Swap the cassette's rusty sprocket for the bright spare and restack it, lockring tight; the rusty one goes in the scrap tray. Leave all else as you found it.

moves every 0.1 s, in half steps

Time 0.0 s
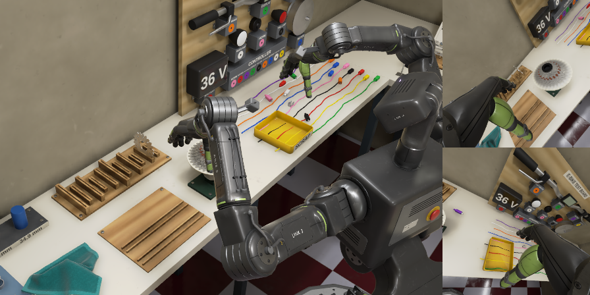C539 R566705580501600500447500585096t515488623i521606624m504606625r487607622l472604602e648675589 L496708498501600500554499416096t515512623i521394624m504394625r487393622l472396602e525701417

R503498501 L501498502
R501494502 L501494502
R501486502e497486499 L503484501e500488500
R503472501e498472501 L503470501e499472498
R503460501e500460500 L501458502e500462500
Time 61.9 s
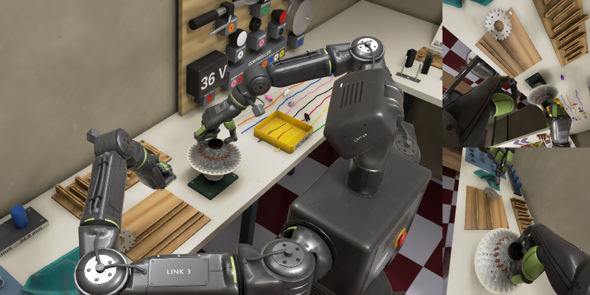C539 R509733540500600500401500487028t516517607i516577607m506543574r490540566l479539559e605669559 L481712495564520574504403524000t533422594i529390621m505460564r490462559l478462555e460691391

R502498499500566500500e495472491
R502498499500566500500e489506501
R502498499500574500500e479528507
R503498501500588500500e458520502
R502498499500600500500
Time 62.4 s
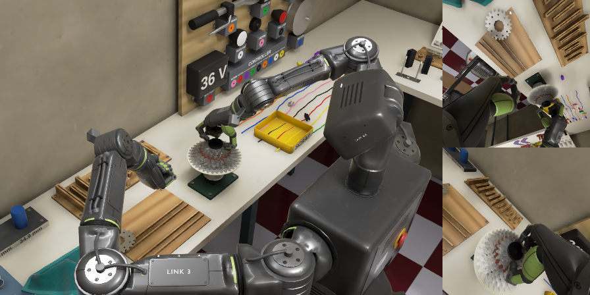C539 R509733540500600499417501555028t516517607i516577607m506543574r490540566l479539559e601669558 L481712496564521574504403524000t533422594i529390621m505460564r490462559l478462555e460691391

R499496498500602500500
R501498497500602500500e409482473
R501500497500602500500
R503500496499600498500e409482460
R503500496499602498500
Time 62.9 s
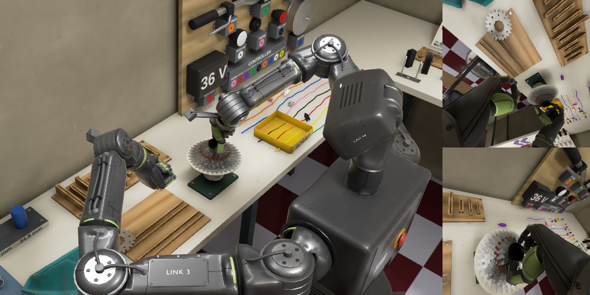C539 R509733540499600499497501600028t516517607i516577607m506543574r490540566l479539559e578665551 L481712495564520574504403523000t533422594i529390621m505460564r490462559l478462555e460691391

R504498498499602498500e423494457
R503500496499600498500e432486452
R502498499501600497500e437482449
R502498499500600500500
R502498499500580500500
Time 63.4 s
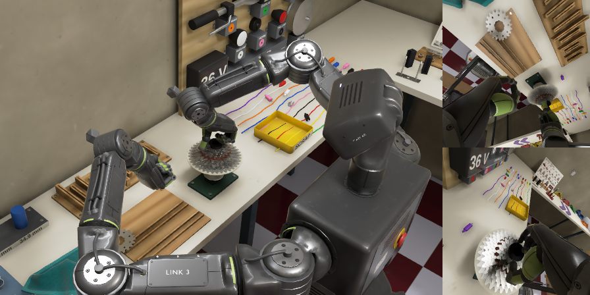C539 R509733539499600500579501561028t516517607i516577607m506543574r490540566l479539559e561664539 L481712495564520574504403523000t533422594i529390621m505460564r490462559l478462555e460691391

R503500501499540498500
R503498501
hold
hold
hold
Rt500504500i500495500
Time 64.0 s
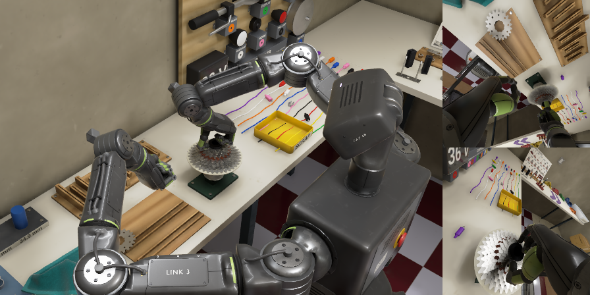C539 R509733539500600500585500553028t516517607i516577607m506543574r490540566l479539559e559666538 L481712495564520574504403523000t533422594i529390621m505460564r490462559l478462555e460691391

Rt501505500i501495500
Ri501495500
Rt501500500i500498500
Rt500502499i500497499m500500499r500500499
Rt500506498i501493497m500500497r500500497l500501498
R502498499501498502500t500510497i501490496l501500497
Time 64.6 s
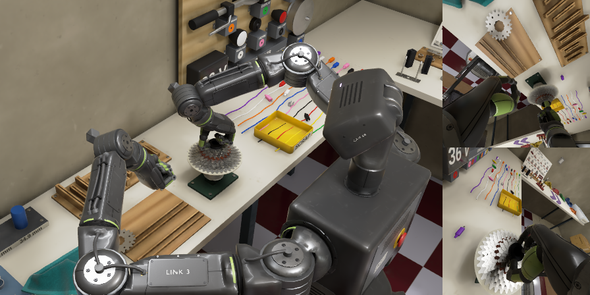C539 R509733539499600500585500553022t516521606i517571607m506543572r490540564l479539558e559666538 L481712495564520574504403523000t533422594i529390621m505460564r490462559l478462555e460691391

R502498499501480502500i502490497m500500497r500500497l501500497e506488499
R503498501500454500500t501511497i502488496m500500497r500500497l501500498
R503498501500430500500m500500497r500500497l500500498e525460500
R503498501500412500500m500500497r500500497l500500498
R504498503500402500500m500500497r500500497l500500498
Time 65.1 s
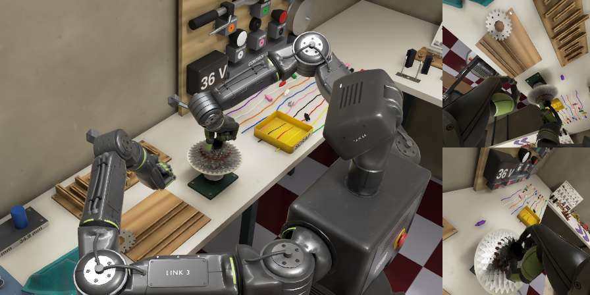C539 R509733539499600500540500591021t517521606i517571607m506543568r490540560l479539554e564659540 L481712495564520574504403523000t533422594i529390621m505460564r490462559l478462555e460691391

R504498503498400501500
R503498501498400501500m500500497r500501498l500501498
R503498501501400502500
R503496501501400502500e582504536
R503496501500400500500m500501498r499501499l500501499
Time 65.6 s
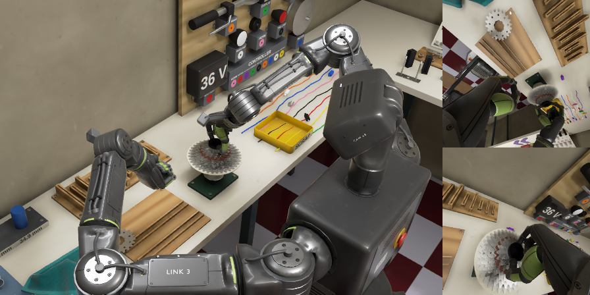C539 R509733540500600500449500586021t518521607i517571608m506544564r491541557l479540552e584658550 L481712495564520574504403523000t533422594i529390621m505460564r490462559l478462555e460691391

R503496501500400500500
R503496501500402500500e577524525
R502496499500412500500t499510497r500501499l500501500
R502496499501422502500
R502496499498430501500
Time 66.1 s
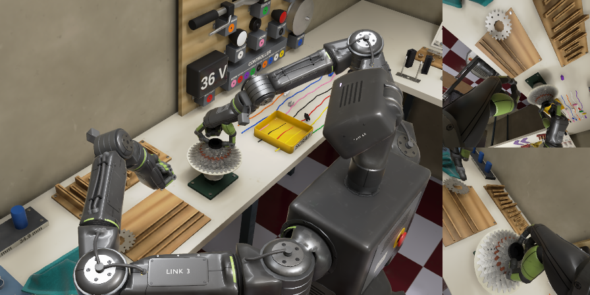C539 R509733540500600500402500519021t517522607i517572608m506545563r490542556l478542551e603664557 L481712496564520574504403524000t533422594i529390621m505460564r490462559l478462555e460691391

R502498499498434501500e515522508
R503498501500436500500
R503496501500434500500
R501496502499430498500
R501496502499426498500e472542508
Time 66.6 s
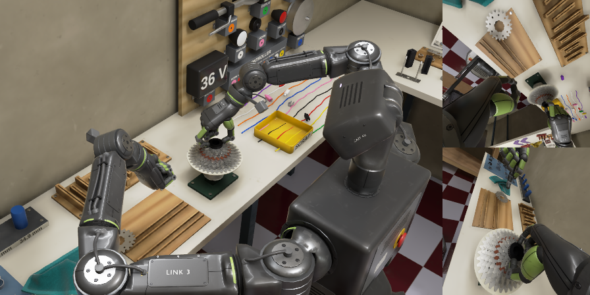C539 R508733540500600501407501463021t517522607i517572608m506545563r490542556l478542551e604673559 L481712495564520574504403523000t533422594i529390621m505460564r490462559l478462555e460691391

R503498501498418501500
R502498499497410499500
R502498499499402498500e416530490
R502498499499398498500
R503498501499398498500e401510471
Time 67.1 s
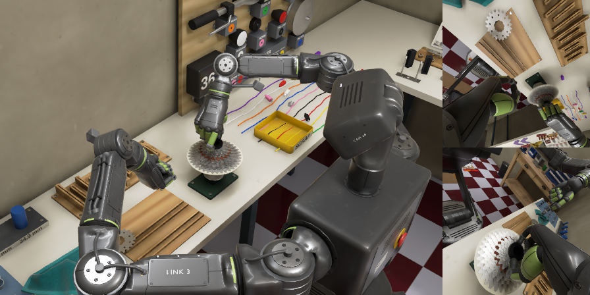C539 R508733540499600501476501403021t517522607i517572608m506545563r490542556l478542551e587681558 L481712495564520574504403523000t533422594i529390621m505460564r490462559l478462555e460691391

R503498501499400498500
R503498501499398498500
R503498501499398498500e409502451
R503498501501418497500
R503498501501458497500
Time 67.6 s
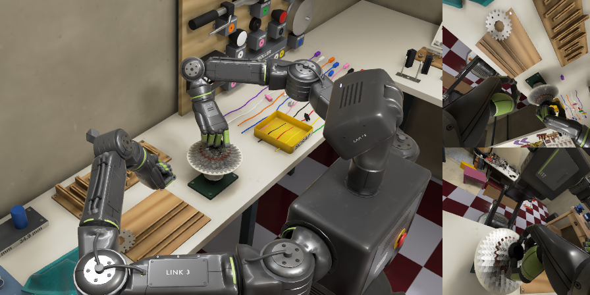C539 R508733539499600501553502415021t517522607i517572608m506545563r490542556l478542551e565682547 L481712495564520574504403523000t533422594i529390621m505460564r490462559l478462555e460691391

hold
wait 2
Rt499505499i501493498
Rt500501500i500499500
Rt500498500i500502500
Rt499496500i500504500
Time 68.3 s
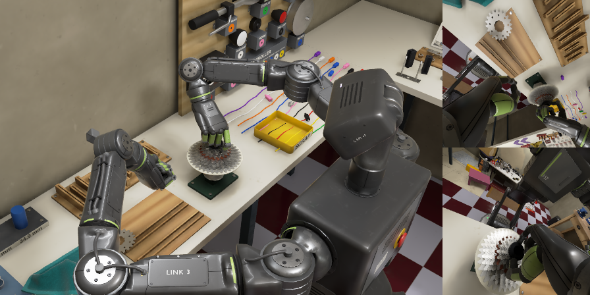C539 R508733539499600501557501418023t517522607i516574608m506545563r490542556l478542551e563682547 L481712495564520574504403523000t533422594i529390621m505460564r490462559l478462555e460691391

Rt498495500
Rt500497500
hold
Rm500499505r500500503l501498502
R504498498500510500500t500499500m500498507r500499504l500499503
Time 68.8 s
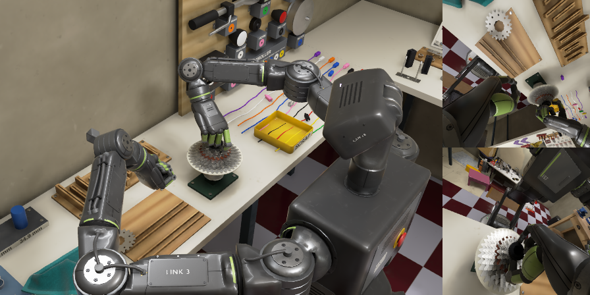C539 R508733539500600501556501417028t517517607i516577608m506544566r490542558l478541552e563682547 L481712495564520574504403523000t533422594i529390621m505460564r490462559l478462555e460691391

R504498498500532500500m500499507r500500505l500498505
R503498501500558500500m500500506r500500504l500500504
R504498503500580500500m500501504r500500503l500500502e563500535
R504498503498594501500m500501503r500500502l500500502
R504496500498600501500r500500502e587492538
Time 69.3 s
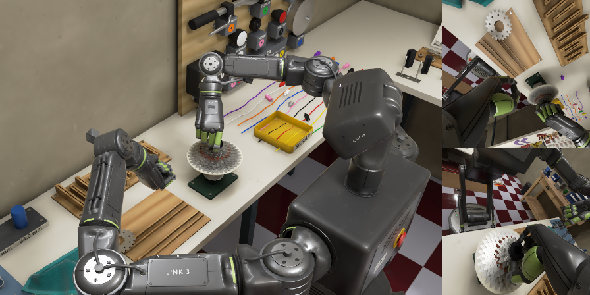C539 R508733540501600501492501400029t517517607i516577608m506544574r490542563l478540557e577683554 L481712495564520574504403523000t533422594i529390621m505460564r490462559l478462555e460691391

R504496500500600500500
R502496499501600502500r500499501l501500501e591482522
R502498499499598503500r500499501
R504498498499594503500l501500501e571466506
R502498499500590500500r500499501
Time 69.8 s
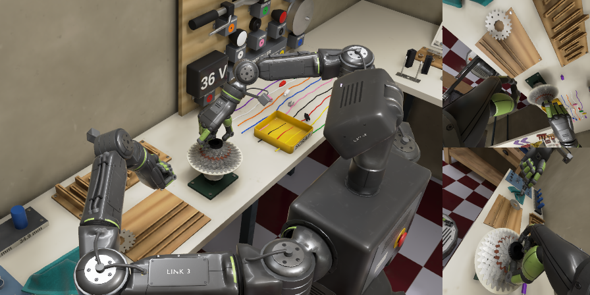C539 R509733540501600501421501439029t517517607i516577608m506544574r490541565l479540559e600676560 L481712495564520574504403523000t533422594i529390621m505460564r490462559l478462555e460691391

R501496497498578501500l500499501e531444490
R501498497498568501500
R502498499500566500500
R504498498500564500500
R503496496500562500500e492484493
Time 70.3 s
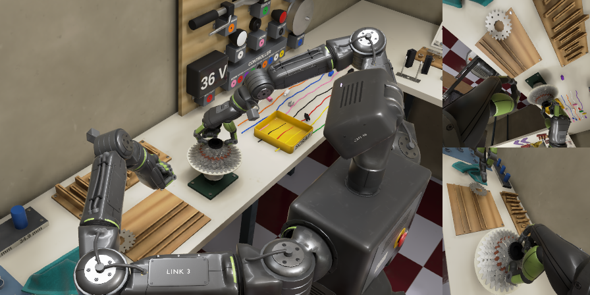C539 R509733540500600500400500506029t516517607i516577608m506544574r490540566l478539560e604662556 L481712495564520574504403523000t533422594i529390621m505460564r490462559l478462555e460691391

R502498499500566500500e489518506
R503500501500578500500e475528509
R501498502501590502500
R499496498501596502500
R500496496500600500500
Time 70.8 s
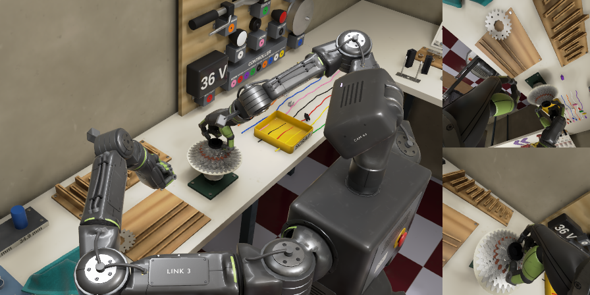C539 R509733540499600499435500576029t516517607i516577608m506544574r490540566l478539560e594664556 L481712496564521574504403524000t533422594i529390621m505460564r490462559l478462555e460691391

R501498497499600498500e408480467
R502500499499600498500
R504500498499602498500e412488456
R503500496499602498500e417492453
R503498496502600499500
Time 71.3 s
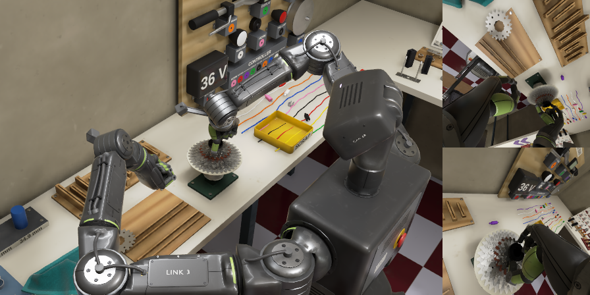C539 R509733540499600499515501599029t516517607i516577608m506544574r490540566l478539560e572660545 L481712495564520574504403524000t533422594i529390621m505460564r490462559l478462555e460691391

R503498496499600498500e435510462
R502500499499600498500e443504460
R502498499500598500500
R502498499500564500500
R503498501500524500500
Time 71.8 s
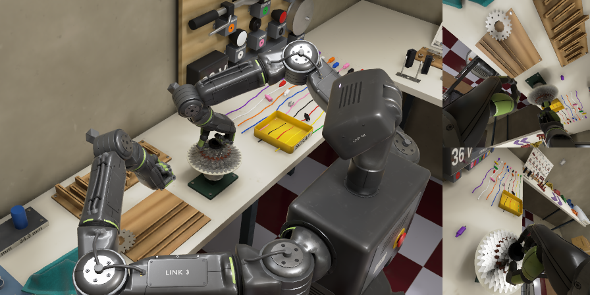C539 R509732539499600500584501555029t516517607i516577608m506544574r490540566l478539560e559664537 L481712495564520574504403523000t533422594i529390621m505460564r490462559l478462555e460691391

hold
hold
Rt500502500i500496500
R502498499500500500500t500505500i500495500
Ri500495500
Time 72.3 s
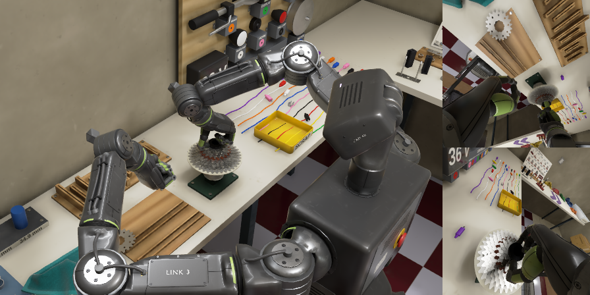C539 R509732539499600500585500553024t516520607i516573608m506544574r490540566l478539560e558664537 L481712495564520574504403523000t533422594i529390621m505460564r490462559l478462555e460691391

Rt501504500i501495500
Rt500499500i500498499
Rt500503499i501494498m500500498r500500499l500501498
R503500501t500508498i501491496m500500497r500500497l501500497
Rt501510497i502489495m500500497l501501497
R502498499500498500500t501510497i502488495m500500497r500500497l501501497
R503498501500482500500t501511497i502488496m500500497r500500497
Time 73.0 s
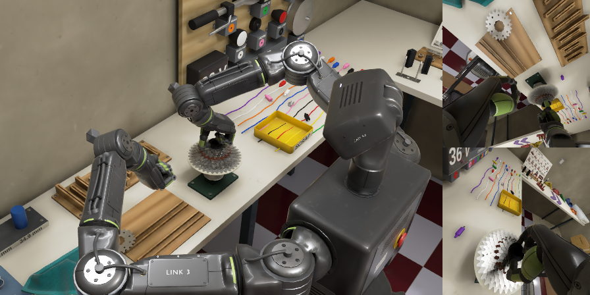C539 R509733539499600500584500555021t517521606i517571608m506544570r490540562l479540556e558664537 L481712495564520574504403523000t533422594i529390621m505460564r490462559l478462555e460691391

R503498501501458502500m500500497r500500497l500500498
R503498501501432502500m500500497r500500497l500500498e528476510
R503498501498412501500
R504498503500402500500m500500497r500501497l500501498
R504498503500400500500e559480530
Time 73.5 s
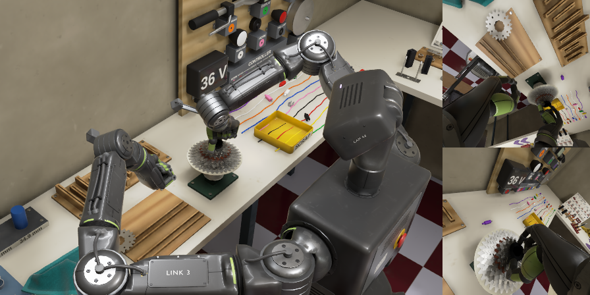C539 R509733539499600500533500594021t517521607i517571608m506544566r490540558l479540553e568659542 L481712495564520574504403523000t533422594i529390621m505460564r490462559l478462555e460691391

R503498501500402500500m500500497l500501498
R501498502500402500500m500501498r499501499e575496535
R501498502500402500500
R503498501500400500500e587514538
R502498499500400500500r500502499
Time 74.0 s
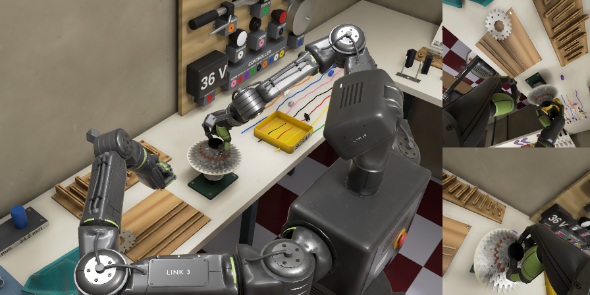C539 R509733540500600500443500582022t517521607i517571608m506545563r490542557l478542551e589658552 L481712495564520574504403523000t533422594i529390621m505460564r490462559l478462555e460691391

R502498499500402500500
R502498499498410501500e565524520
R502498499498420501500
R502498499500428500500
R502498499500432500500
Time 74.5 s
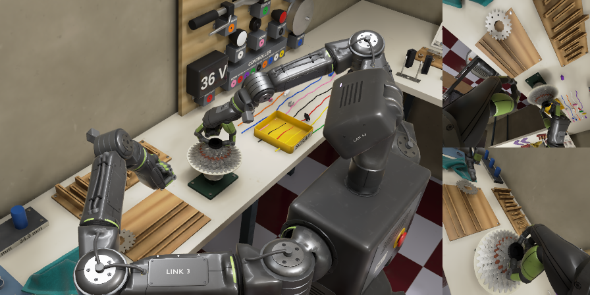C539 R509733540500600501400500508022t518522607i517571608m506545563r490543556l478542551e604664557 L481712495564520574504403524000t533422594i529390621m505460564r490462559l478462555e460691391

R502496499498434501500
R502496499498432501500
R502498499500430500500
R502496499499426498500
R502496499499418498500
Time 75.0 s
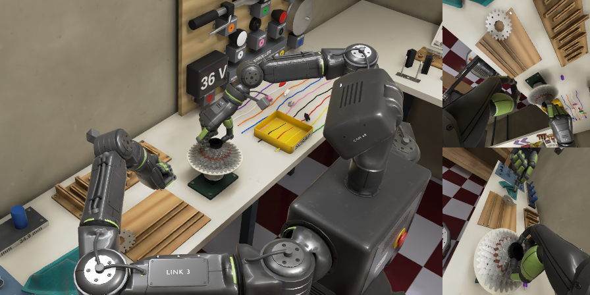C539 R508733540500600501417501444021t518522607i517572608m506545563r490543556l478542551e602675560 L481712495564520574504403523000t533422594i529390621m505460564r490462559l478462555e460691391

R502498499497408499500
R502498499497402499500e417526489
R502498499499400498500
R504498498499398498500
R504498500499398498500
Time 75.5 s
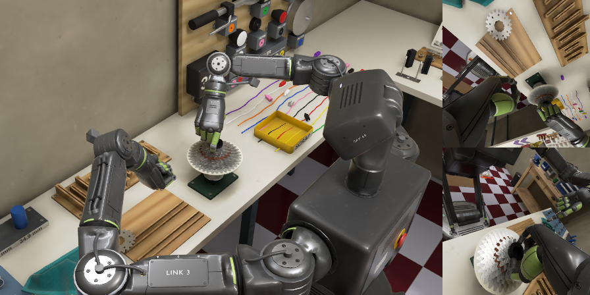C539 R508733539499600501495501400021t518522607i517572608m506545563r490543556l478542551e582683556 L481712495564520574504403523000t533422594i529390621m505460564r490462559l478462555e460691391

R504498500499398498500e403502456
R504498500501398497500
R504498500501418497500t498510497
R503498501498458496500
hold
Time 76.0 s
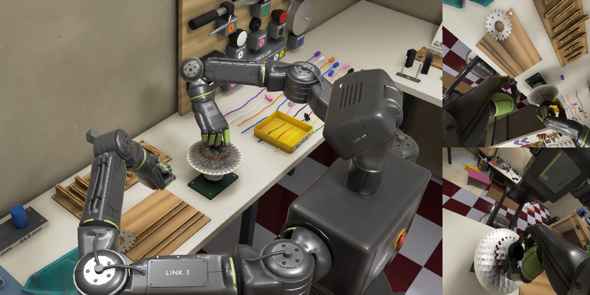C539 R508732539499600500558501418021t516522607i516572609m506545563r490543556l478542551e564683547 L481712495564520574504403523000t533422594i529390621m505460564r490462559l478462555e460691391

hold
R503498501
Rt500505498i501492497
Rt500501500i500499500
Rt500498500i500502500
Rt498496500i499504500
Rt499495501i500504500
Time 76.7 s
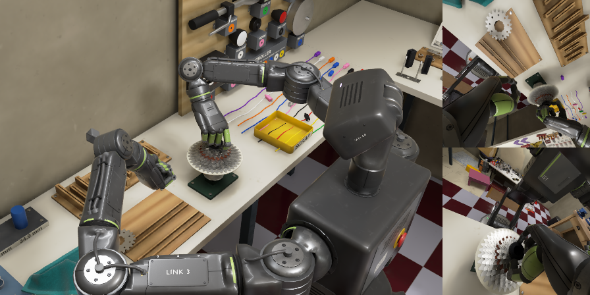C539 R508732539499600501557501418024t516521607i516575609m506545563r490543556l478542551e563683547 L481712495564520574504403523000t533422594i529390621m505460564r490462559l478462555e460691391

Rt500497500
Rt501498500m500499502r500499502l500499501
Ri500500499m500499506r500498504l500499503
R504498498500510500500r500497505l500499503
R504498498500532500500i500499499m500500506r500499506l501499505e520496512
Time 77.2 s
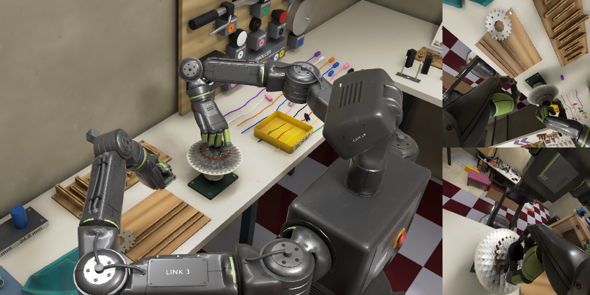C539 R508732539500600500555500417029t516517607i516578608m506544568r490541560l478540554e564684547 L481712495564520574504403523000t533422594i529390621m505460564r490462559l478462555e460691391

R503498501500558500500m500500506
R504498503500582500500r500500504l500500503
R504498503501596502500l500500502e583500542
R503496501501600502500
R504496500498600501500r500500501e593486530
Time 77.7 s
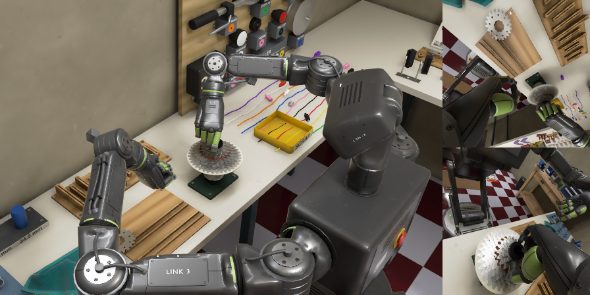C539 R508733540500600502483502401028t516517607i516577607m506544574r490540565l478540558e582683556 L481712496564520574504403523000t533422594i529390621m505460564r490462559l478462555e460691391

R504496500498600501500l500500501
R502496499500600500500
R502498499501596502500
R502498499499588503500e554456499
R501496497498578501500
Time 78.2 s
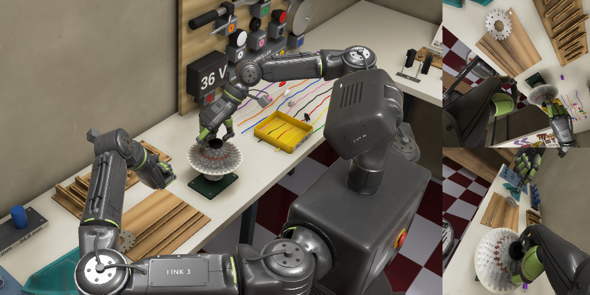C539 R509733540501600501412501452028t516517607i516577607m506544574r490540566l478540559e602675560 L481712495564520574504403524000t533422594i529390621m505460564r490462559l478462555e460691391

R501496497498572501500e516442487
R503500496498568501500
R503498496500566500500e496464488
R502498499500566500500e492496497
R502498499500568500500e486526507
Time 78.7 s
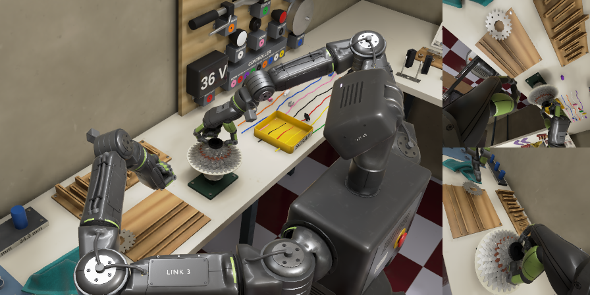C539 R509733540500600500401500514028t516517607i516577607m506544574r490540566l478540559e604665557 L481712495564520574504403523000t533422594i529390621m505460564r490462559l478462555e460691391

R503498501500582500500e467526506
R501496502500596500500
R499496498500602500500
R500498496500602500500e412480474
R503500496500600500500
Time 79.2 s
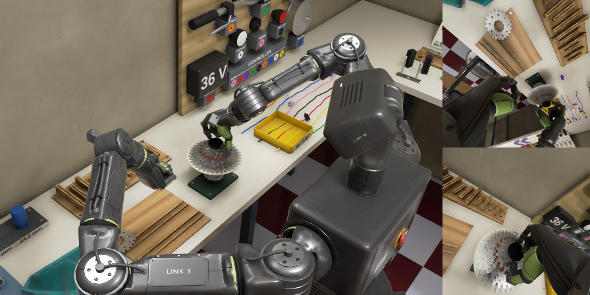C539 R509732540499600499447501584028t516517607i516577607m506544574r490540566l478540559e589666555 L481712495564520574504403524000t533422594i529390621m505460564r490462559l478462555e460691391

R504500498500602500500e406482459
R504498498499600498500
R502498499499602498500e420498459
R501500497499600498500e427496455
R503500496501600497500e434482447
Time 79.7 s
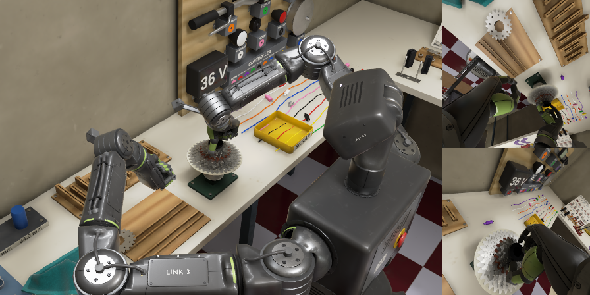C539 R509733540499600500529501596028t516517607i516577607m506544574r490540566l478540559e567663544 L481712495564520574504403523000t533422594i529390621m505460564r490462559l478462555e460691391

R504498498499600498500e445492455
R502496499500590500500
R502498499500554500500
hold
hold
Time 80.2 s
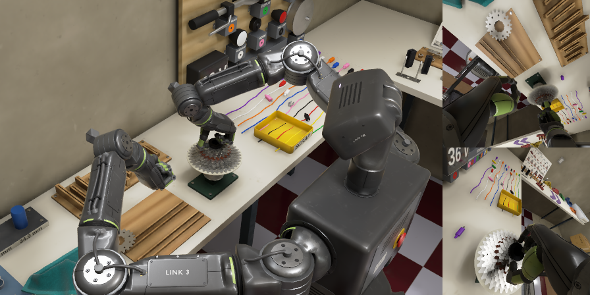C539 R509732539499600500585500553028t516517607i516577607m506544574r490540566l478540559e559664537 L481712495564520574504403523000t533422594i529390621m505460564r490462559l478462555e460691391

hold
hold
Ri500499500
Rt501506499i500495500
hold
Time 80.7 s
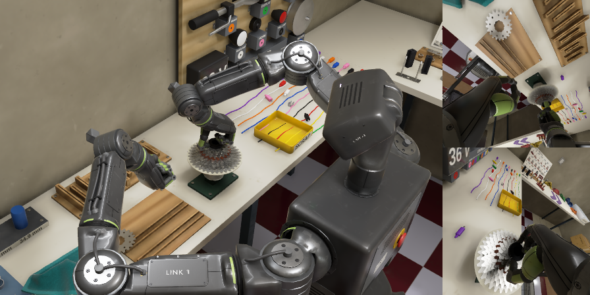C539 R509732539499600500585501553024t516520606i516574608m506544574r490540566l478540559e559664537 L481712495564520574504403523000t533422594i529390621m505460564r490462559l478462555e460691391

Ri501495500
Rt500498500i500499500
Rt500502499i501496498m500500499r500500499l501500499
Rt500507498i501492497m500500497r500500497l501500497
Rt501511498i502490497
Rm500500497r500500497l501500498
R503498501500486500500t502511497i502489496m500500497r500500497l500500498
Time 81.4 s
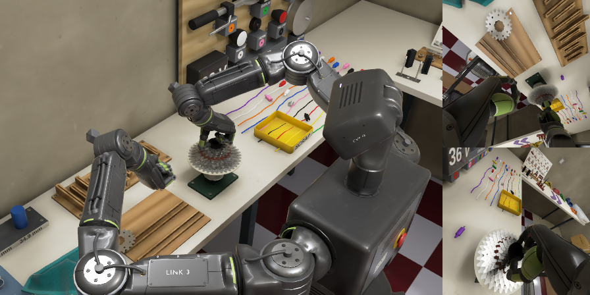C539 R509732539499600500585501553021t516521606i517572607m506544571r490540563l479540556e559664537 L481712495564520574504403523000t533422594i529390621m505460564r490462559l478462555e460691391

R503500501500464500500t501511497m500500497l500500498
R504498503500438500500m500500497r500500497l500500498e523478509
R504498503498416501500m500500497l500501498
R504498503501404502500m500500497r500501497l500501498
R502498504501400502500e558480528
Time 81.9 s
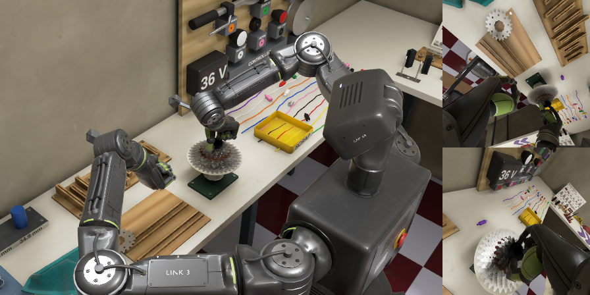C539 R509732539499600500537500593021t517522606i517572607m506544566r490540559l479541553e567659542 L481712495564520574504403523000t533422594i529390621m505460564r490462559l478462555e460691391

R502498504500400500500m500501497r500501498l500501498
R501498502500400500500
R501498502500400500500e583502538
R501498502500402500500r499501499
R501498502500400500500e586520534
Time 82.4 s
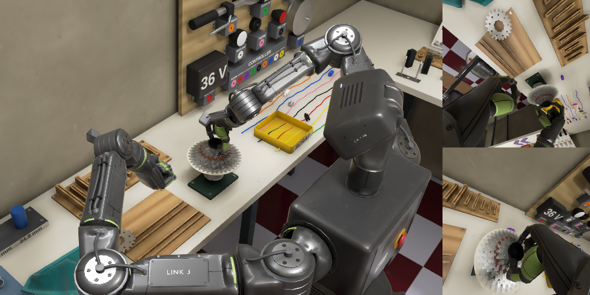C539 R509732540500600499446500584022t517521606i517572607m506545563r490542557l478542551e588658551 L481712495564520574504403523000t533422594i529390621m505460564r490462559l478462555e460691391

R502498499500400500500
R502498499501408502500
R502498499501420502500e548522513
R502498499500428500500
R502498499500430500500
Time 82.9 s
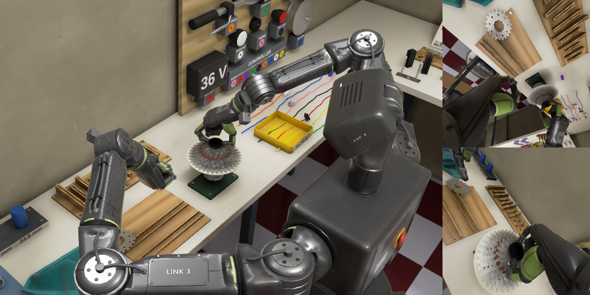C539 R509732540500600500401500517021t517522606i517572608m506545563r490542556l478542551e604664557 L481712495564520574504403524000t533422594i529390621m505460564r490462559l478462555e460691391

R502496499498432501500
R502496499498434501500
R502498499500430500500
R502498499500424500500
R502498499499420498500
